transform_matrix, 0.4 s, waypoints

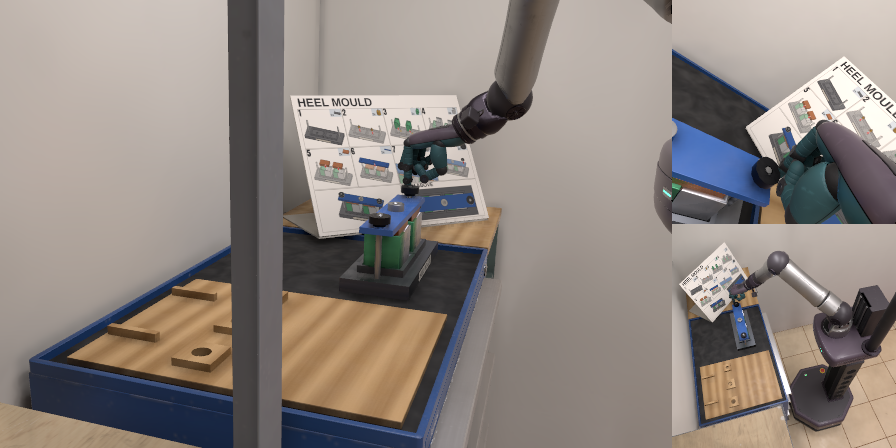R 518 -418 126, 26 -4 -97, 96 -14 26, 0, tips 21 44 80, 16 53 126, 6 43 75, -10 40 66, -22 39 60. Base. Camera 252 762 357, 32 -91 -25, -94 -34 3
matrix: 0.144 0.956 0.256 0.518 0.990 -0.140 -0.036 -0.418 0.002 0.258 -0.966 0.126; gripper: 0.000; thumb: 0.021 0.044 0.080; index: 0.016 0.053 0.126; middle: 0.006 0.043 0.075; ring: -0.010 0.040 0.066; little: -0.022 0.039 0.060
base: 0.000 0.000 0.000

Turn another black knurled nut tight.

matrix: 0.145 0.956 0.256 0.495 0.989 -0.140 -0.038 -0.403 0.000 0.259 -0.966 0.126; index: 0.016 0.049 0.124; middle: 0.006 0.044 0.075; ring: -0.010 0.040 0.067
